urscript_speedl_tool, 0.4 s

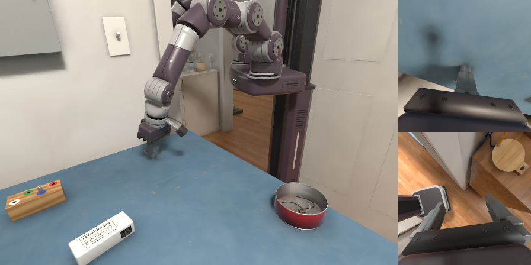R -215 208 1146, -3 91 -42, -100 -2 3, 94. L -172 352 636, -25 95 18, -55 1 -83, 0. Base. Camera 1148, -2 41 91, 100 5 0

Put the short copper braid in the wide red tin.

speedl(in_tool([0.001, 0.000, 0.000, 0.00, 0.00, 0.00]), a=5) # right
rq_move(0) # right
speedl(in_tool([0.126, 0.001, -0.143, -0.20, -0.01, -0.48]), a=5) # left
rq_move(250) # left
set_base([0.000, 0.000, 0.000])
